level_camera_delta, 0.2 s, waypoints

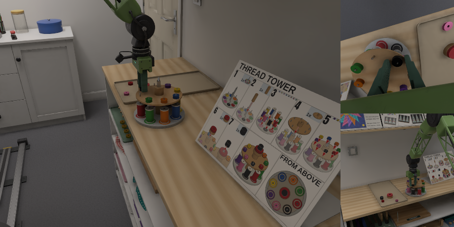R -106 452 1016, 0 100 0, -35 0 94, 36. Base. Camera 1369, 0 48 88, 100 0 0

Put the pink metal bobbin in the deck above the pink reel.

R498484504500500500500 B500500500
